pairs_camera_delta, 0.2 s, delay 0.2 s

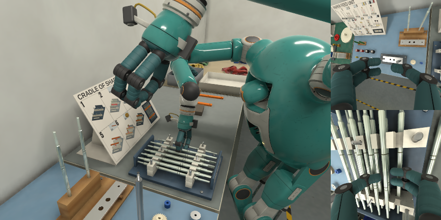R 61 159 846, -13 98 15, 36 -9 93, 17, tips 0 -18 130, 12 17 131, -12 17 131. L -53 -11 351, -49 84 22, 30 -7 95, 19, tips 0 18 129, 12 -17 131, -12 -17 130. Base. Camera 554, 1 -90 -43

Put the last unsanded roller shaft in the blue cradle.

R: position x=+3 y=-18 z=-4 grip=+1 thumb thumb_x=+0 thumb_y=-1 thumb_z=+0 index index_x=+0 index_y=+1 index_z=+0 middle middle_x=+0 middle_y=+1 middle_z=+0 | L: position x=+0 y=+0 z=+0 grip=+1 thumb thumb_x=+0 thumb_y=+0 thumb_z=+0 index index_x=+0 index_y=+0 index_z=+0 middle middle_x=+0 middle_y=+0 middle_z=+0 | base forward=+0 left=+0 turn_left=+0.0
